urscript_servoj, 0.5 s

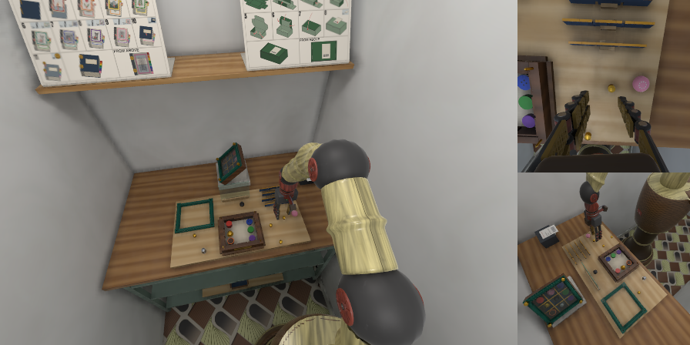R joints -14 30 30 85 1 34 -10, 612 147 98, -1 1 -100, 38 -92 -1, 48. Torso joints 338. Base. Camera 58 204 988, 67 8 -74, 12 -99 0
servoj([-0.2404, 0.5306, 0.5236, 1.4887, 0.0224, 0.5986, -0.1716])
rq_move(162)
set_torso([0.338])
set_base([0.000, 0.000, 0.0000])

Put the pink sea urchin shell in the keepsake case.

servoj([-0.1289, 0.6365, 0.4968, 1.3785, 0.0024, 0.6321, -0.3564])
set_base([0.000, 0.000, -0.0001])
